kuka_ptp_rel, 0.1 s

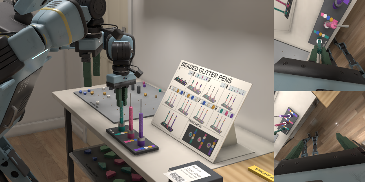R joints 142 57 -86 110 -67 109 -123, 424 -289 1133, 0 0 -100, 0 -100 0, 110. L joints 114 26 -87 106 88 -92 37, 456 69 932, 0 -1 -100, -68 -73 1, 14. Torso joints 409. Base. Camera 688 -1443 1454, -11 95 -30, 99 11 0

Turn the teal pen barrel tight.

R: PTP_REL {A1 -0.02, A2 -0.01, A3 -0.01, A4 -0.06, A5 -0.03, A6 0.00, A7 -0.05}
L: PTP_REL {A1 0.05, A2 -0.36, A3 -0.24, A4 -0.25, A5 -0.03, A6 -0.23, A7 -6.20}
L: GRIP(9.0)
